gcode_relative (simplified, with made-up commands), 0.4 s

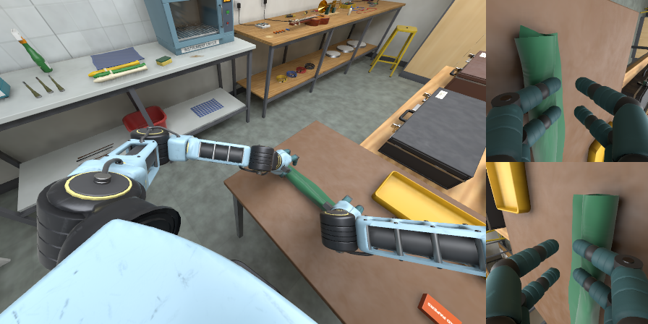R 458 -116 48, 69 -22 -69, -66 22 -72, 14, tips 19 -16 131, 19 14 130, -19 14 130, -19 -16 131. L 535 113 49, 69 -22 -69, 66 -22 72, 14, tips 19 16 131, 19 -14 131, -19 -14 131, -19 16 131. Base. Camera 114 43 555, 51 35 -79, 56 -83 0

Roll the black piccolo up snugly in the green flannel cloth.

T1 G91 G1 X4.7 Y-1.4 Z14.2 A0.0 B0.0 C0.0 S23.4
T1 M100 (index) 0.0 2.1 0.7
T2 G91 G1 X5.6 Y-1.7 Z13.5 A0.0 B0.0 C0.0 S22.7
T2 M100 (index) 0.0 -1.0 0.1
T2 M100 (middle) 0.0 -1.2 0.3
